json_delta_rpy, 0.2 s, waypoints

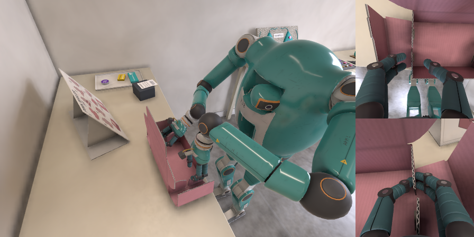R 502 -126 30, 78 2 -62, 0 -100 -2, 0, tips 0 -7 145, 12 7 146, -12 8 146. L 451 104 104, 13 -2 -99, -2 -100 2, 36, tips 0 28 146, 12 -26 147, -12 -25 147. Base. Camera 677 429 699, -32 -68 -66, -92 38 4

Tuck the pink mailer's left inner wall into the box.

{"right": {"position": {"x": 0.8, "y": -1.4, "z": -8.0}, "rotation": {"roll": -0.3, "pitch": -0.8, "yaw": -0.2}, "thumb": {"thumb_x": 0.0, "thumb_y": 13.7, "thumb_z": -6.7}, "index": {"index_x": 0.0, "index_y": -13.4, "index_z": -6.0}, "middle": {"middle_x": 0.0, "middle_y": -8.9, "middle_z": -3.7}}, "left": {"position": {"x": 19.9, "y": 14.0, "z": 30.3}, "rotation": {"roll": -1.4, "pitch": -7.9, "yaw": 1.1}, "grip": 0.40, "thumb": {"thumb_x": 0.0, "thumb_y": 6.9, "thumb_z": -0.1}, "index": {"index_x": 0.0, "index_y": -7.4, "index_z": -0.1}, "middle": {"middle_x": 0.0, "middle_y": -7.4, "middle_z": -0.1}}, "base": {"forward": 0.1, "left": -0.1, "turn_left": 0.0}}
